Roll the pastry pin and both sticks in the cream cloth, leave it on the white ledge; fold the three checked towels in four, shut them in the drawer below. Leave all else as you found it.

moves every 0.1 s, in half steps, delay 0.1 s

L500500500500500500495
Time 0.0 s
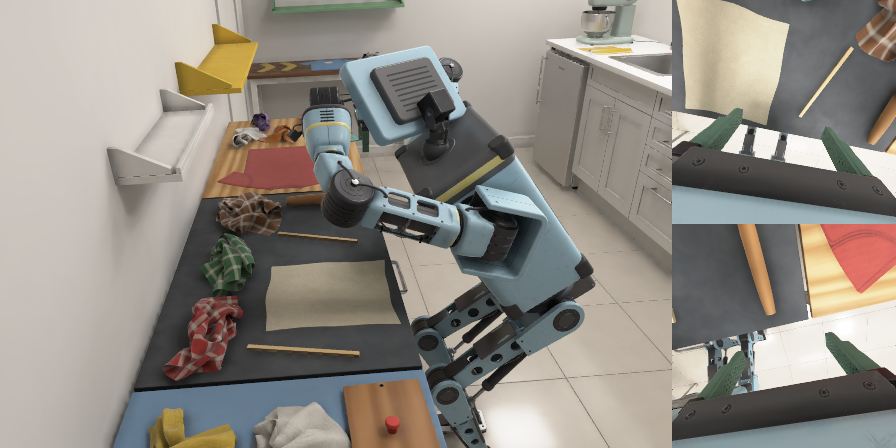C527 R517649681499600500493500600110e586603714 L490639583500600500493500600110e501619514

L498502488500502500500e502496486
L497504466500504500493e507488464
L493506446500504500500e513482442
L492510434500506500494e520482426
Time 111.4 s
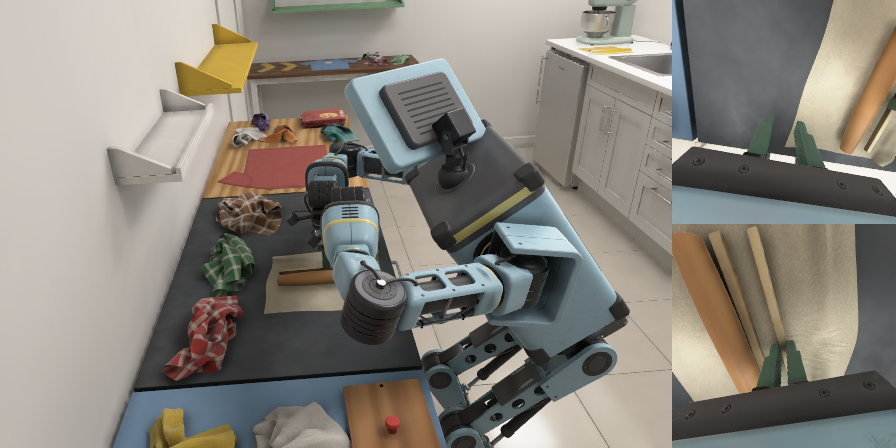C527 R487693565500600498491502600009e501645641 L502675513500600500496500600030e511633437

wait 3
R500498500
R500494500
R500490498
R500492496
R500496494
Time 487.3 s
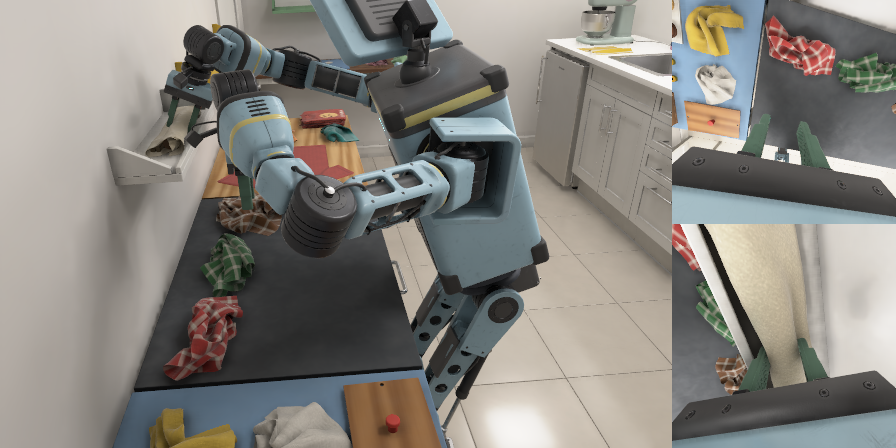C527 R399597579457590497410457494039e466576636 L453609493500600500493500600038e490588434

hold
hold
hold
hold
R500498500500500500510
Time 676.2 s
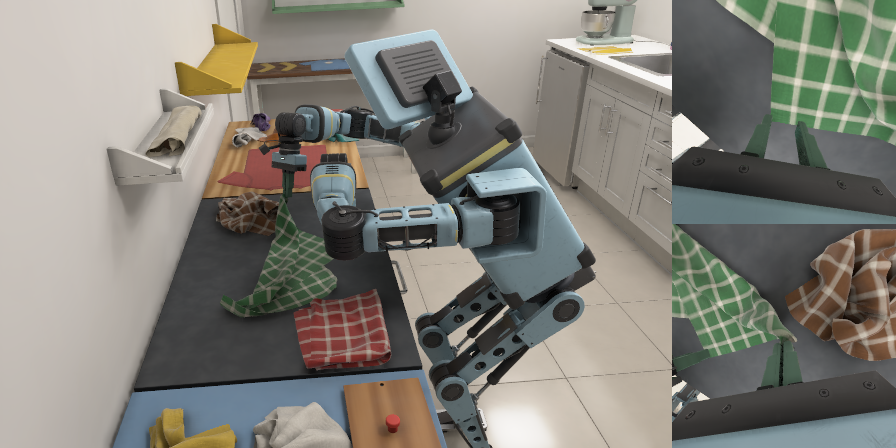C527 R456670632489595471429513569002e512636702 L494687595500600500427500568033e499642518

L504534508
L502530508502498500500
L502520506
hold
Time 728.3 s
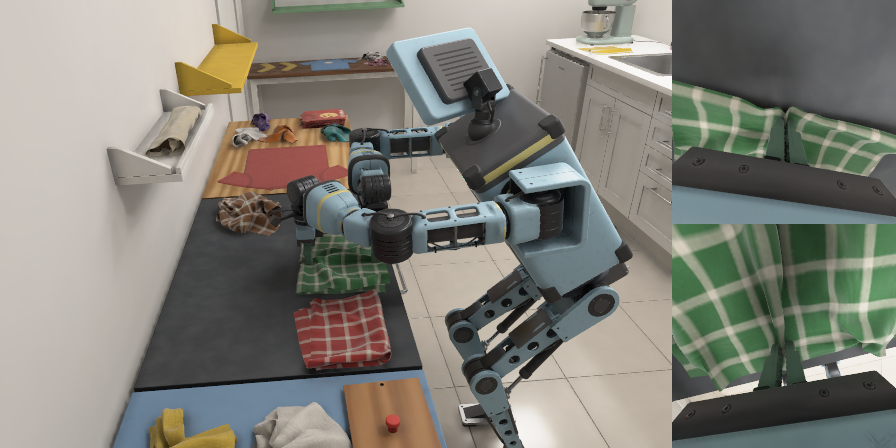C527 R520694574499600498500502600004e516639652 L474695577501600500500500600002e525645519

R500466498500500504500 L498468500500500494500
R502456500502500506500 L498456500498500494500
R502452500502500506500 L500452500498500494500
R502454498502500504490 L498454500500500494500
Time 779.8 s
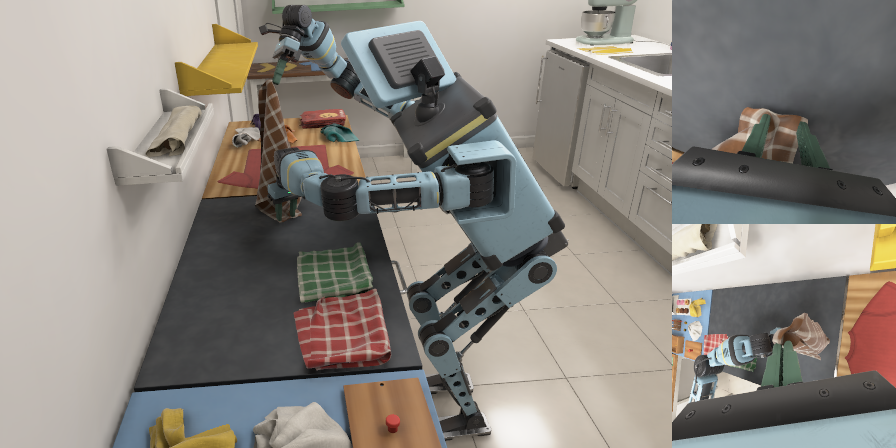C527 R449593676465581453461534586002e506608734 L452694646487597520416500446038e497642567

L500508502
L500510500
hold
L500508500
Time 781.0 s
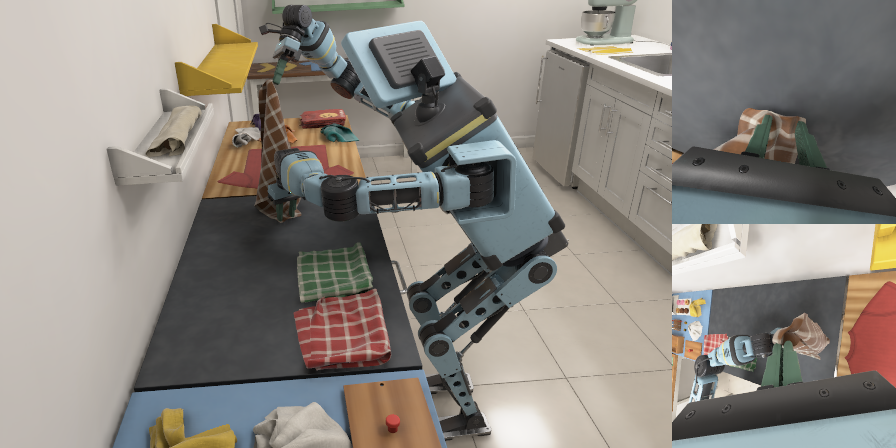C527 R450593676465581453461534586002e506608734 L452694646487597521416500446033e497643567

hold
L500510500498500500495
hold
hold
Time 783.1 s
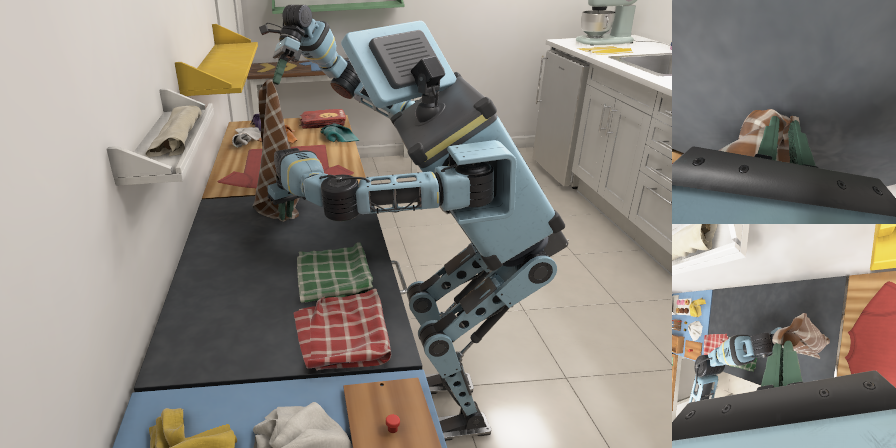C527 R450593676465581453461534586002e506608734 L452694646487597521416500446010e497643567

L500508498
hold
L500510500498500500497
hold
L502510500500500498500
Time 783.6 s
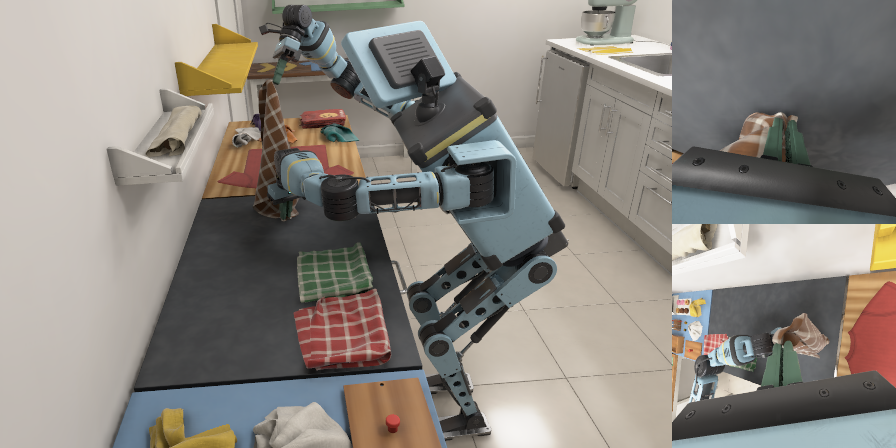C527 R450593676465581453461534586002e506608734 L452694646486597520416499446006e497643567

hold
hold
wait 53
R500500502 L506502492498502500500
R500500504 L510492484498506500500
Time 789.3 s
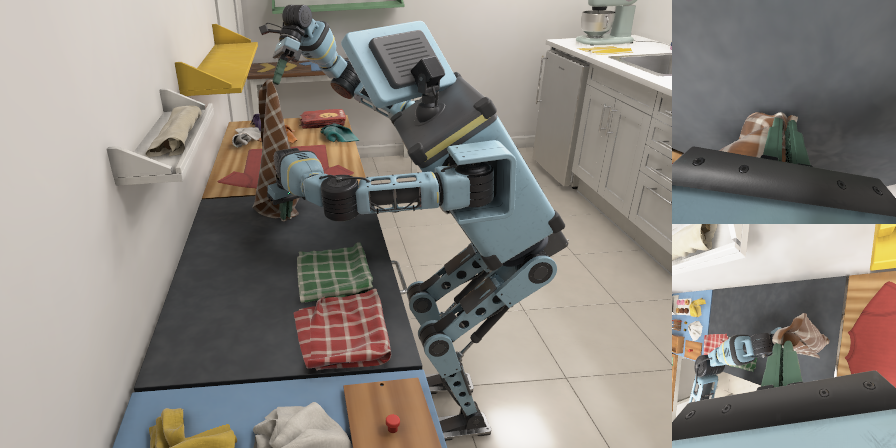C527 R450593676465581453461534586002e506608734 L452694646487597520416500446006e497642566

R500500504 L513482476498506500495
R502500504 L513472472500506502500
R504502504 L513466470500506502500
R504502504500498500500 L513464468500506502500
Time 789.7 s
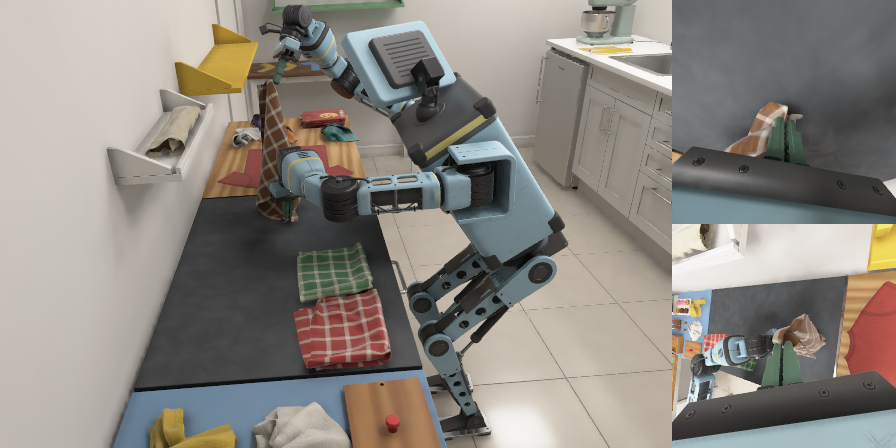C527 R450593677465581453461534586002e506608735 L455690641487597520414499450002e498640559

R506502506500496500500 L511464468502506502500
R508502506502496500500 L507460466502506502500
R512504508502496500500 L507456464502508502500
R514506508502496500500 L507454462504506502500
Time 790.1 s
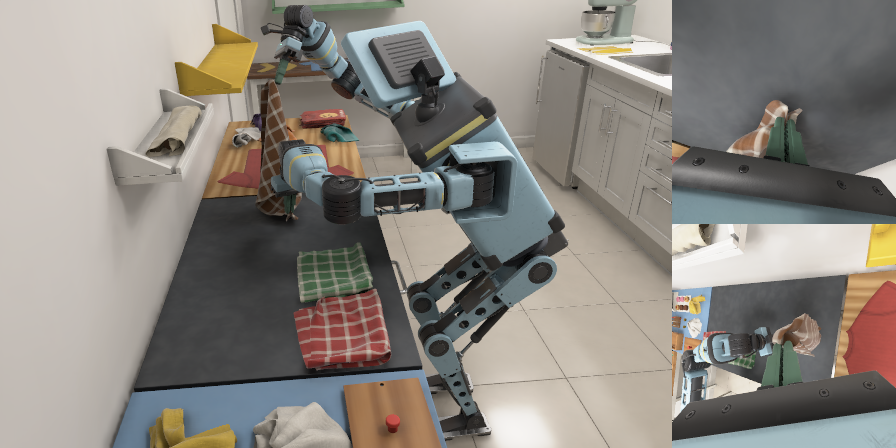C527 R451594678467581452459533585002e507609737 L457681633486597522411497454002e499636550

R518506508502496498500 L507450460504506504500
R520506508502496498500 L507448458504506504500
R520506510500496500500e513502520 L507448458504506502500
R522506511500496500500e515502522 L507448456504506502500
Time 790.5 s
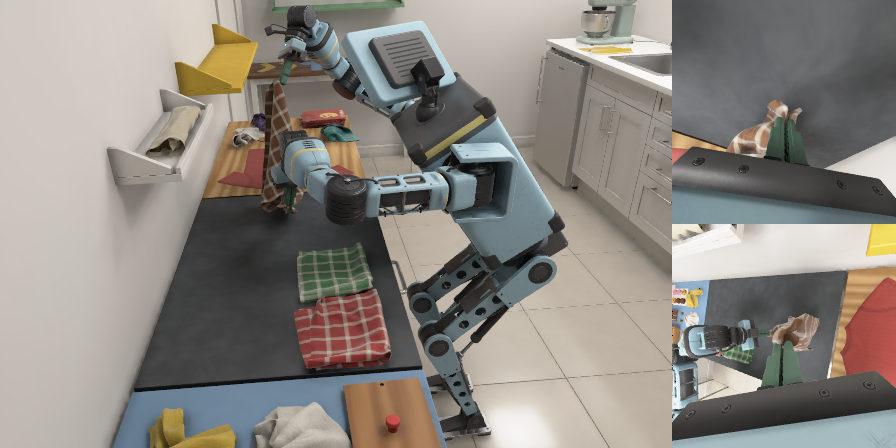C527 R455596680468582452457532584002e509610740 L458670624484595526409496458002e502632540

R524506511502496500500e515500520 L505446456504506504500
R524508509502494500500e515500520 L507444456502508504500
R522508507e514502518 L507446456502508502500
R522506507500496500500 L507448458504506502500
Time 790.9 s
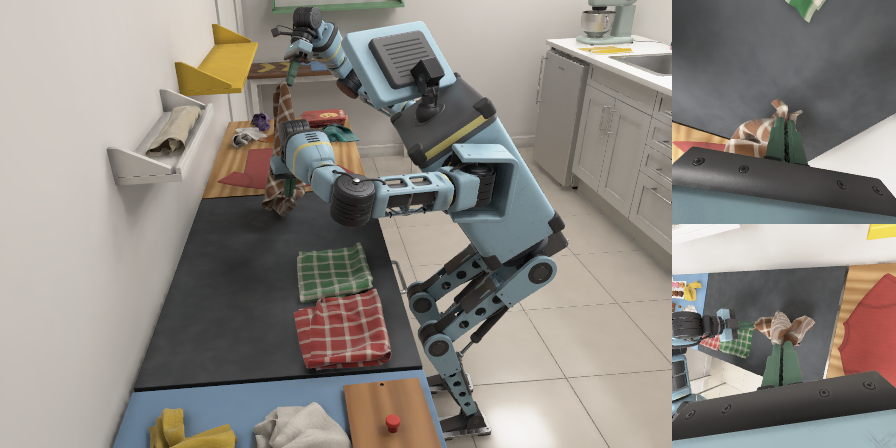C527 R461597683470583452454531583002e512610745 L460658614483594529407494463002e506628532

R522506507502496500500 L507450458504506502500
R522508507502494498500 L507452460504506504500
R522508505502494498500 L507454460502506504500
R522508505502496500500 L509452460502506502500
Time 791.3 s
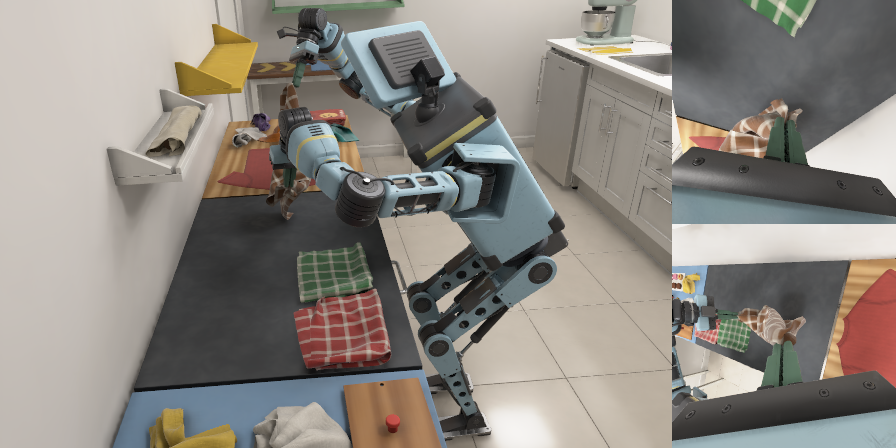C527 R465599684472583452451531582002e514612747 L461647605482593533406493466002e510624525

R524508505502496500500 L511450458504506502500
R526510505502496500500 L511448456504506502500
R528510503502496500500 L511446454504504504500
R528508505502496498500 L511448454502504504500
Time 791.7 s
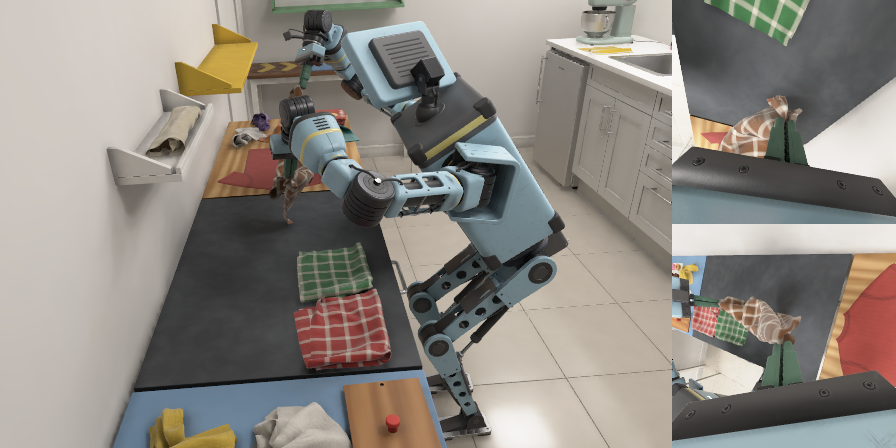C527 R471601685473584453449529581002e516614750 L463635595481591536405492470002e515621519

R528508505502494498500 L513450456502506502500
R526510503502494500500 L511450456504506502500
R526510503504496500500 L511450458504506502500
R526510503504496500500 L511452458504506502500e522478483
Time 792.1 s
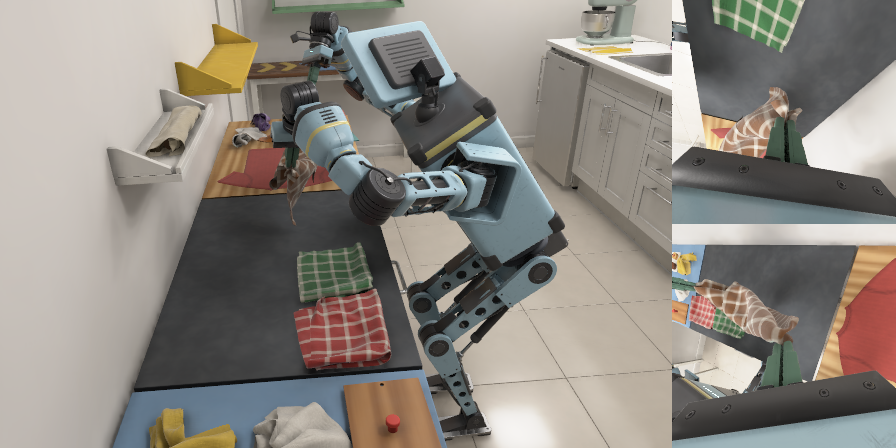C527 R477603685475585453446528579002e518615753 L466624586480590539404490474002e519618515

R524508505502496500500 L511456462502506504500e520482485
R522508505502496498500 L511460466502504504500
R518508502502496498500 L509466472504504502500
R516508500502496500500 L507472474504506502500
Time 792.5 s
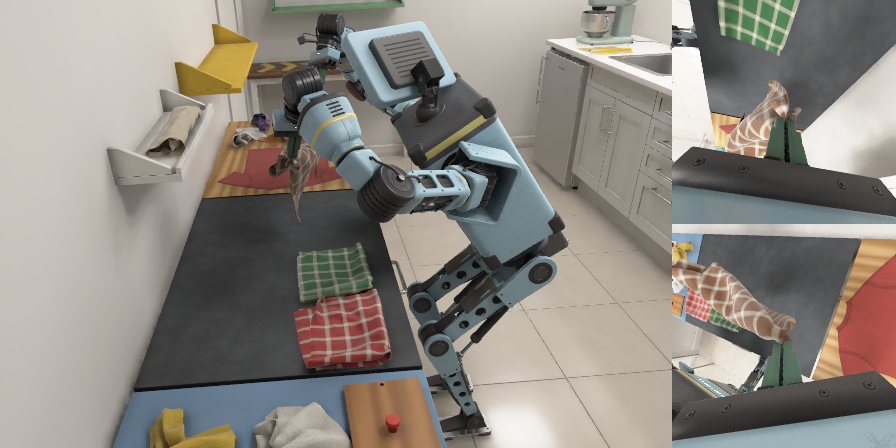C527 R482605686477586455444526578002e519616755 L468614578480588542403489477002e523615512

R514504502502494500500 L506478480502506504500
R510502502 L504484488502506504500
R506502502502498498500 L502492494
Re502494500
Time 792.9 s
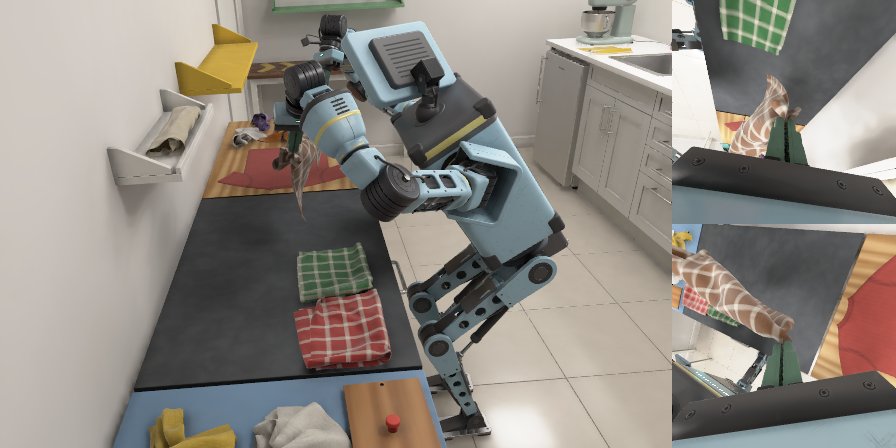C527 R485606686478587455441525577002e520617755 L469610574479587545403487481002e524615511

R500500498500500500500 L500500498
R500500500
L500500500
hold
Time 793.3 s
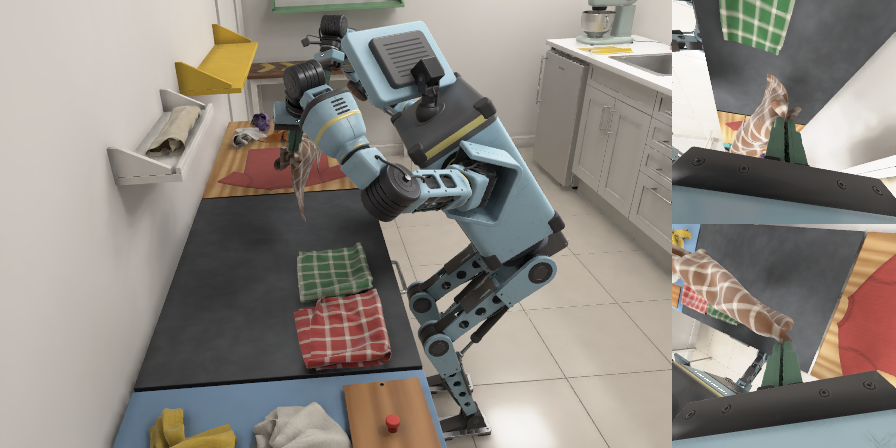C527 R485606686479587455441525577002e520616756 L469610573480587545403487481002e524614511

hold
hold
hold
hold
hold
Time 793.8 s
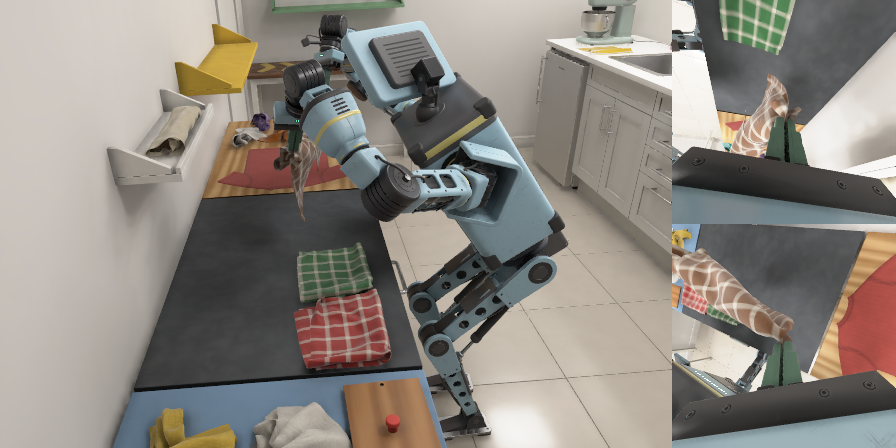C527 R485606686479587455441525577002e520616756 L469610574480587545403487481002e524614511

hold
R498500500502498508500 L498500498498500514500
R496502502502498516500 L496500496493502526500
R498502504502498520500 L498498496493502532500
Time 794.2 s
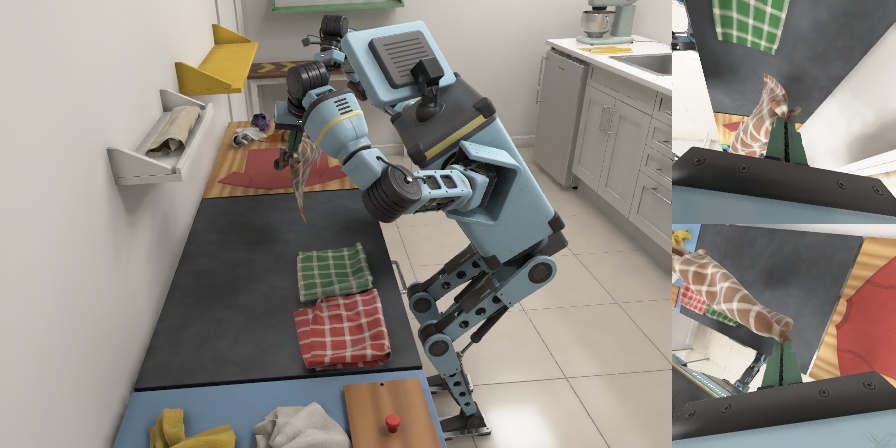C527 R484606687474586456439521577002e521617756 L469610573471586543404477482002e526615509

R498502506502498520500 L498498496493500532500
R496504508502498518500 L498500494493500532500
R496506508504498518500 L500500494493502532500
R496504506504498518500 L500500494491502532500
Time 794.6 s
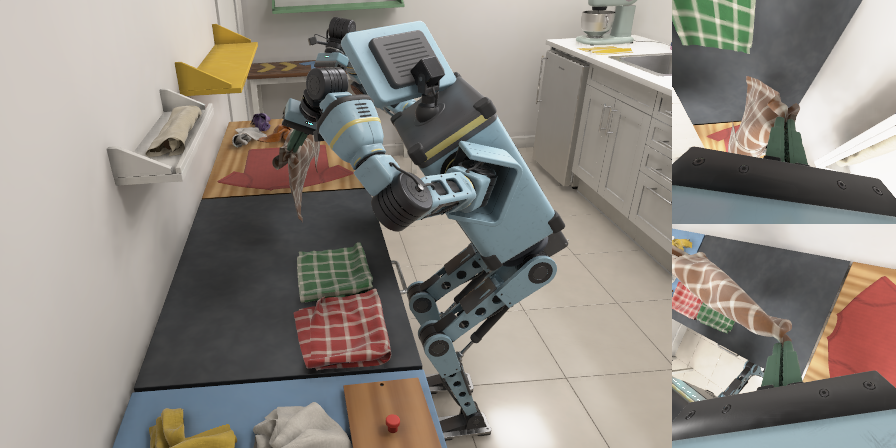C527 R484607688462582457436510576002e525619759 L469610572451578539413454484002e531618503

R496504506502498518500 L500498494491500530500
R496504508502498520500 L500498494493500530500
R498504508502498520500 L500498494493502532500
R498502506502498518500 L500496494493502532500
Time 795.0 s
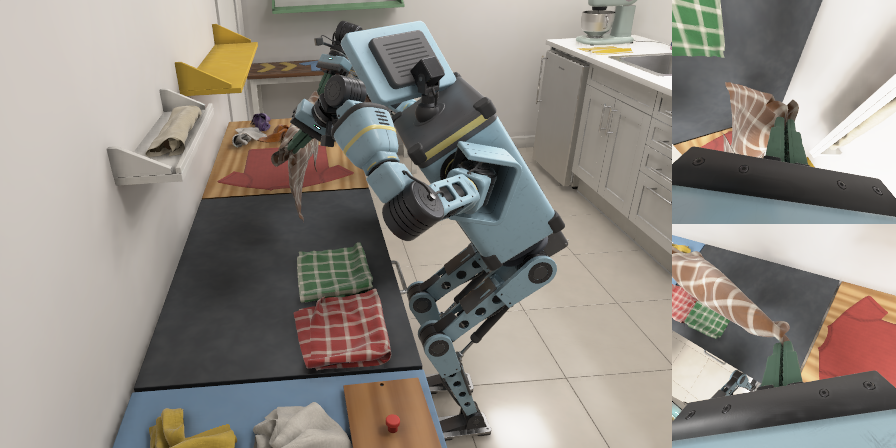C527 R483608689451576457434499575002e529622763 L469610571434566535426433488002e536621499

R496502504502498518500 L500496496491500532500
R496502504504498518500 L498498496491500532500e528510483
R498500504504498516500e520504512 L498496498493500530500
R498498502500500510500 L500496498496500518500
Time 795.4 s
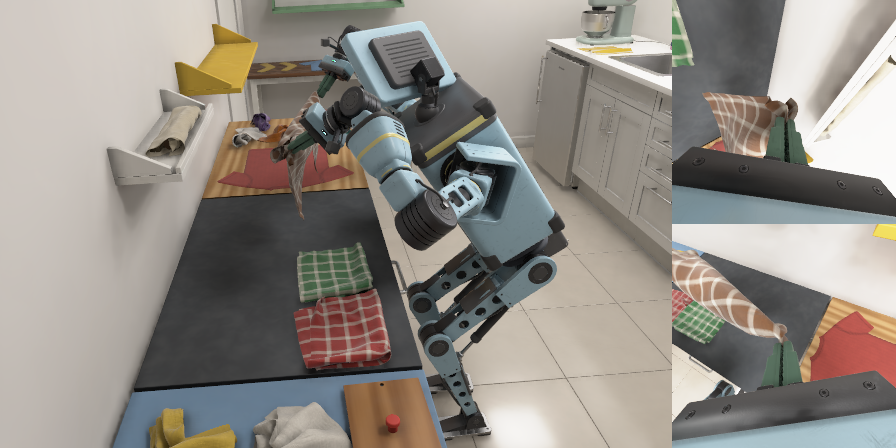C527 R482609690442570458434489574002e532623765 L468609570420551532444417492002e542624495

R500500502500500504500
hold
R500500500
hold
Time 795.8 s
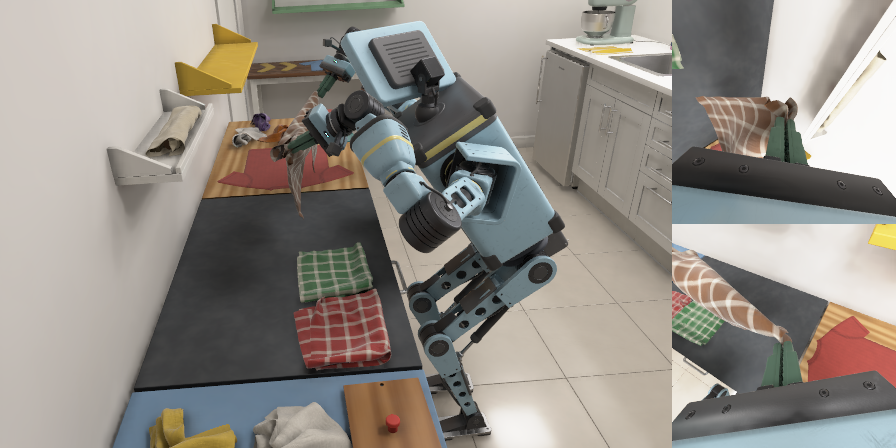C527 R482609690441569458434488574002e533623766 L468609570419549532446416493002e542624494

hold
hold
hold
hold
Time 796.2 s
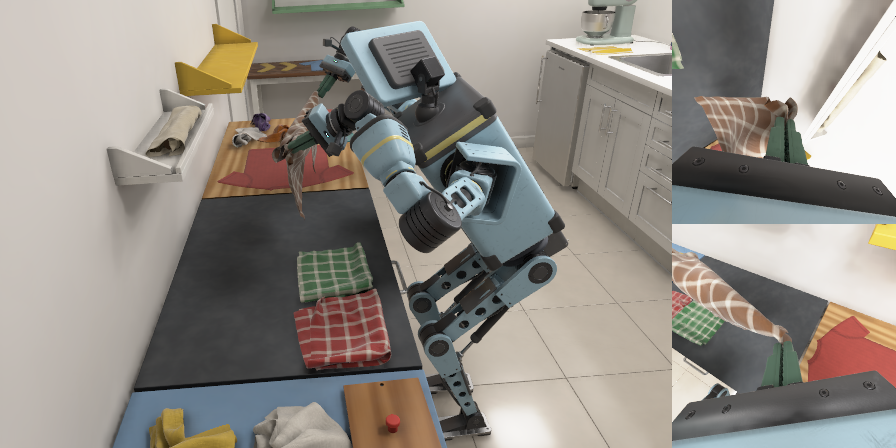C527 R482609690441569458434488574002e533623766 L468609570419550532446416493002e542624494

hold
hold
hold
hold
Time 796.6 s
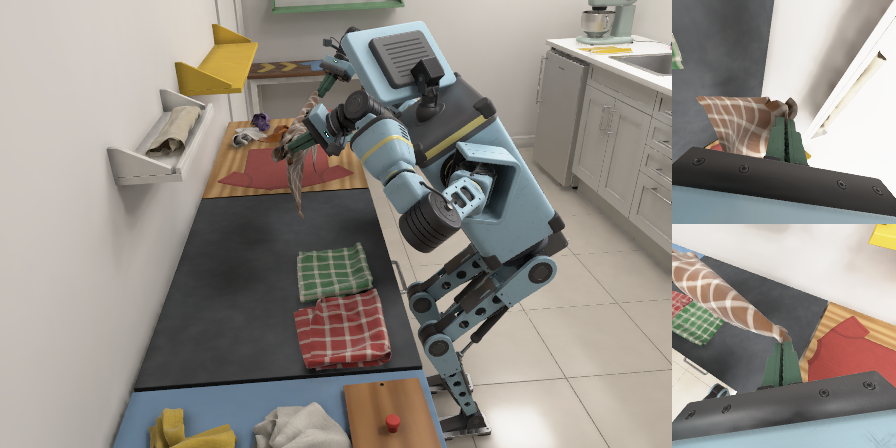C527 R482609690441569458434488574002e533623766 L468609570419550532446416493002e542624494

hold
hold
hold
hold
R510516510498504492500 L512514512502498490500
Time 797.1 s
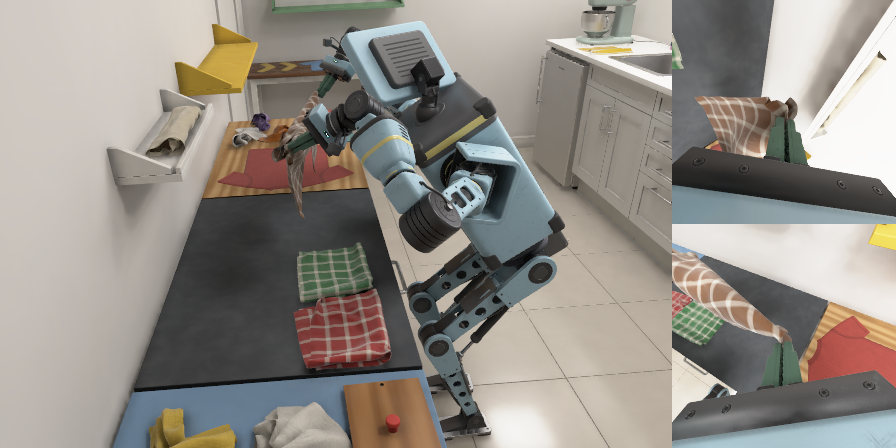C527 R482609690441569458434488574002e533623766 L468609570419550532446416493002e542624494

R521532523498508484500 L525532527507494478500
R527544531498510482500 L533544539507492474500
R529550533498508482500 L535550541507492474500
R525554529498508482500 L529554535507492472500
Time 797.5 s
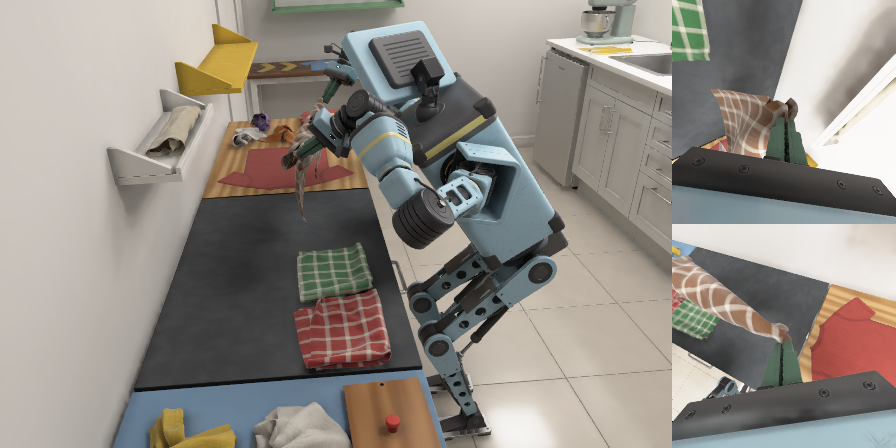C527 R488618696447575461438497578002e541627770 L475618577427562530432428486002e538623497

R519554522498508482500 L523554527507494472500
R512550514498508482500 L514550516509494476500
R506546508498508484500 L506546506508492480500
R502544504498508486500 L502544504506492482500
